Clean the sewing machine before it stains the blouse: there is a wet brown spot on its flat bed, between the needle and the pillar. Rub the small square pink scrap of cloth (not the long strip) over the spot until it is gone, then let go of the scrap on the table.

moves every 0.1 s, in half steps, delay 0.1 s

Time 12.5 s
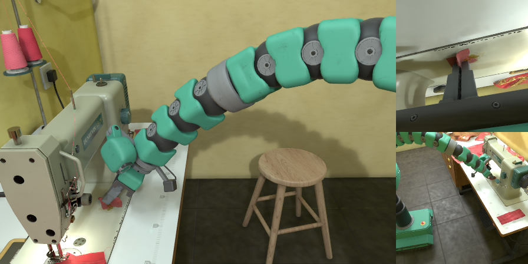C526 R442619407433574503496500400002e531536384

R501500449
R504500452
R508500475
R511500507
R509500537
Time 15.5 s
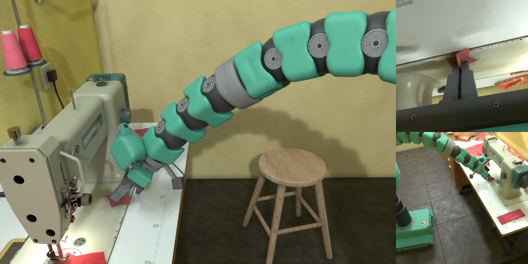C526 R446619412433574503496500400002e535535388

R502500523
hold
hold
hold
R498500493
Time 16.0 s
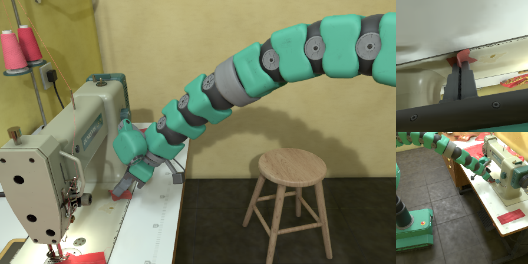C526 R447619415433574503496500400002e535535390

R492500482
R487500464
R485500453
R490500452
R492500457
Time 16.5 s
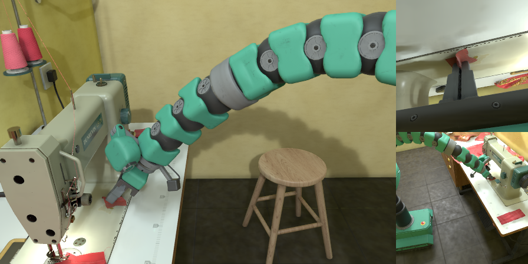C526 R444619406433574503496500400002e532534384

R498500458
R504500462
R509500482
R509500504
R510500527
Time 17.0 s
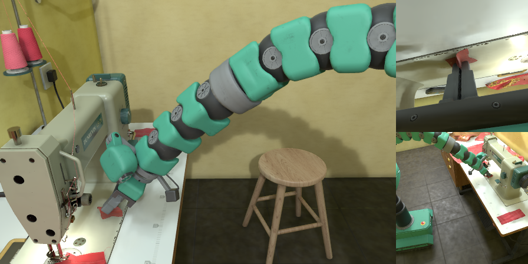C526 R444619400433574503496500400002e533532381

R507500539
R501500535
R497500520
R497500497
R498500477
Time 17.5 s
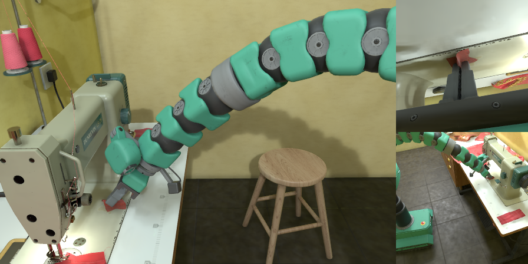C526 R445619406433574502496500400002e533533384

R501500465
R506500467
R509500482
R509498504
R508498527
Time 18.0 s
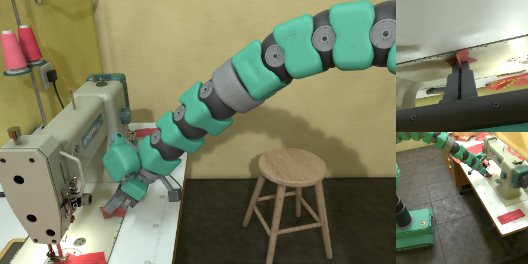C526 R446619400433574503496500400002e533532381

R506498541
R501498537
R497498520
R496498493
R496498474
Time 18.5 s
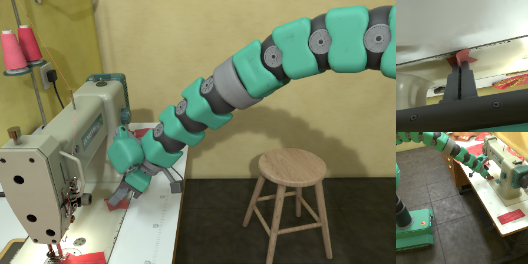C526 R446619406433574503496500400002e534533385

R501498463
R507498465
R508498484
R507498506
R507498529
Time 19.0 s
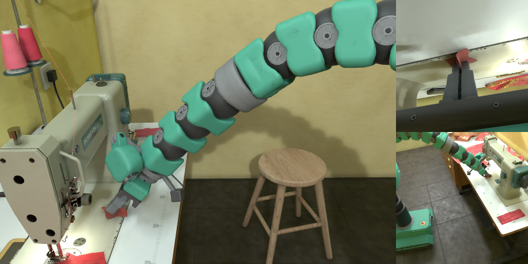C526 R447619400433574502496500400002e535531382

R506498543
R500498548
R497498543
R500498541
R500498539
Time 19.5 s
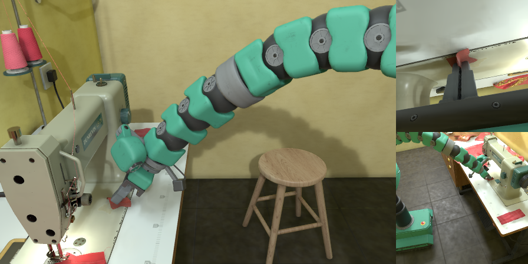C526 R447619409433574502496500400002e535533386

R501498535
R501498527
hold
R502498507
hold
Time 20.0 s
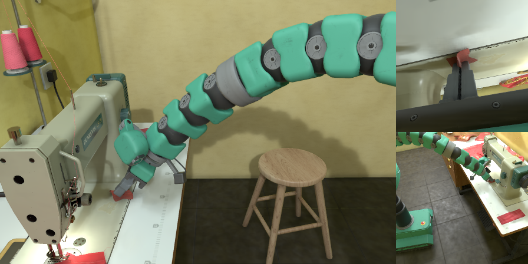C526 R447619415433574503496500400002e535535390

hold
R506492501
R514482502500500498500
R528470503500500492500
R541466508498500483500
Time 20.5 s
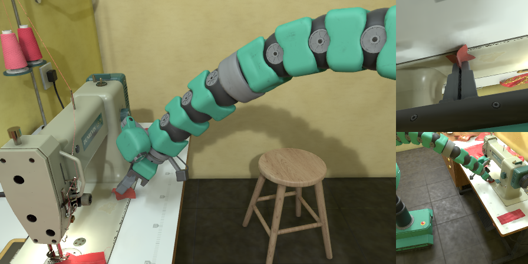C526 R451616416435576503496500400002e537531391

R557472519498498475500
R566486525499498471500
R562508524499500471500
R551528517498502475500
R533528508499502481500
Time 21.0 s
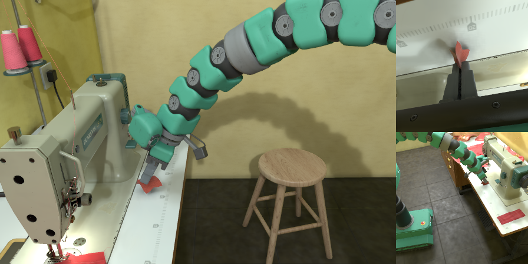C526 R464615420453588502496500400002e540523394

R516518502501500488500
R504506501
hold
hold
hold
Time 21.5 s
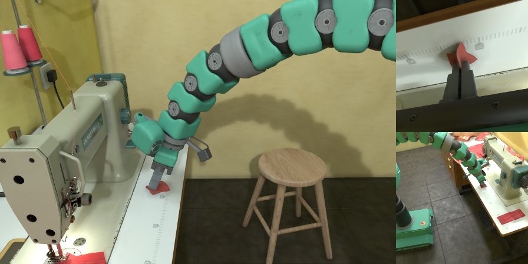C526 R468619421459591502496501400002e538525395

R502496500500500500538
hold
hold
hold
hold
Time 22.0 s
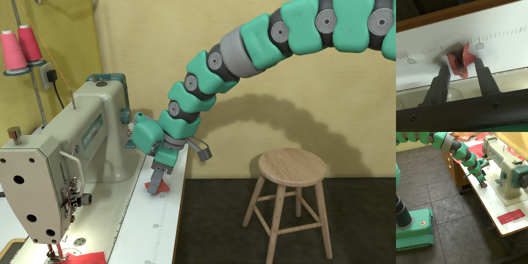C526 R468619421459591502496501400040e538525395

R504484499
R509468498
R519444499499500498500
R527428499499500496500
R533420498500500494500
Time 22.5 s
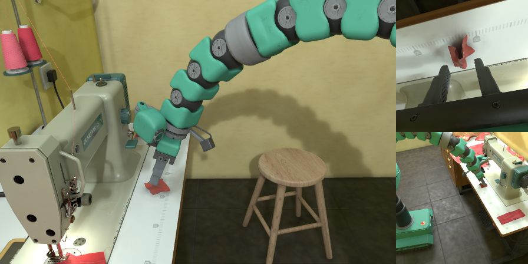C526 R470611421460592502496500400040e541519394

R535422499498500491500
R529442499498500491500
R521466499
R511482499499498496500
hold
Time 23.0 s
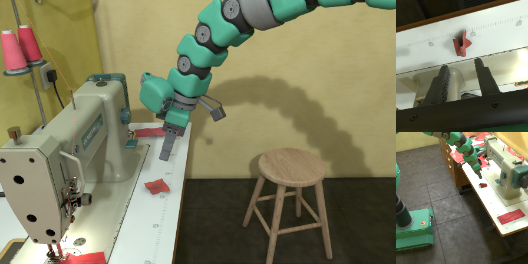C526 R478595420465594501496500400040e547505393

hold
hold
hold
hold
hold
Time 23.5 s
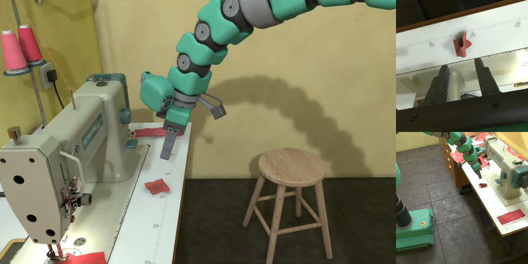C526 R478596420466594501497500400040e547505393

hold
hold
hold
hold
hold
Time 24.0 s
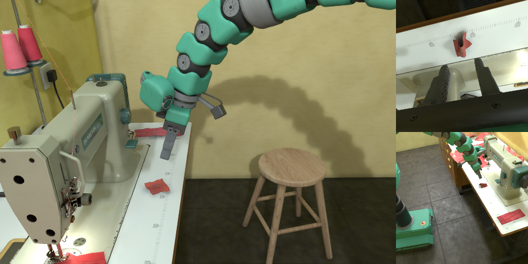C526 R478596420466594501497500400040e547505393

hold
hold
hold
hold
hold
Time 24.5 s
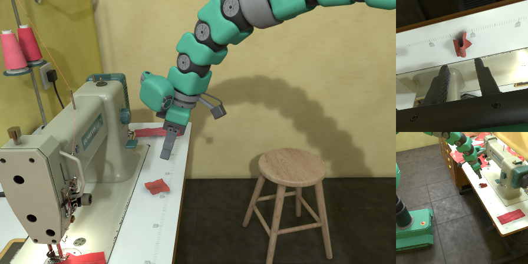C526 R478596420466594501497500400040e547505393

done
